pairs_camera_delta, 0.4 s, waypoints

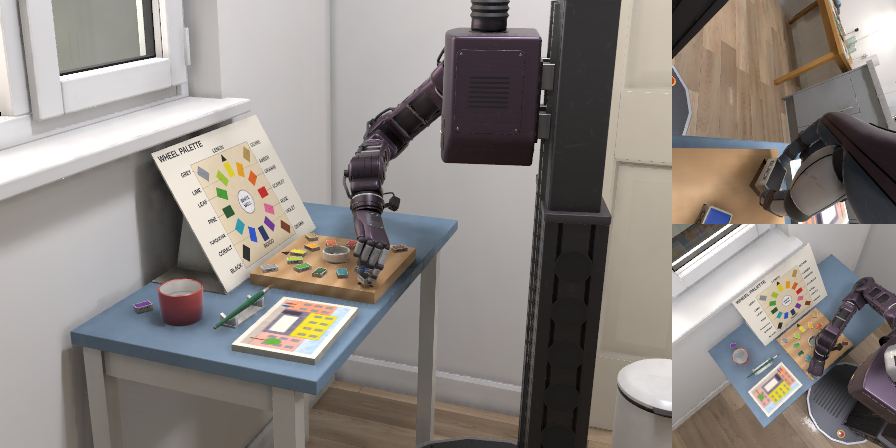R 56 94 1545, -30 94 18, 39 29 -88, 16, tips 13 20 104, 13 58 105, 6 38 53, -9 36 47, -18 35 43. Base. Camera 623, -1 -95 -31

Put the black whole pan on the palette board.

position x=+0 y=+3 z=+0 grip=-15 thumb thumb_x=+0 thumb_y=+12 thumb_z=-3 index index_x=+1 index_y=-11 index_z=-3 middle middle_x=+0 middle_y=+0 middle_z=+0 ring ring_x=+0 ring_y=+0 ring_z=+0 little little_x=+0 little_y=+0 little_z=+0 | base forward=+0 left=+0 turn_left=+0.0
